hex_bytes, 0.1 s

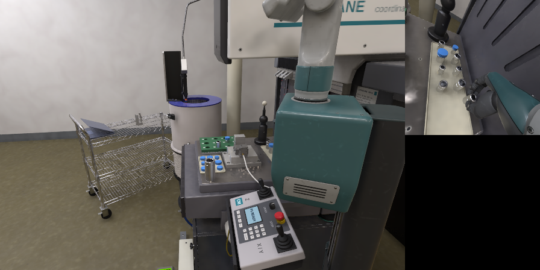R 457 515 1084, 0 100 1, 54 0 84, 13, tips 16 34 124, 24 61 125, 6 62 125, -10 40 61, -21 40 55. Base. Camera 610, -1 36 93, 100 3 0

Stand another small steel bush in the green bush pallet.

8E18477BA8047EC7C6FFF80C8177F57FC7F07F48017ED7F980180C7ED8027FD7F1800800800
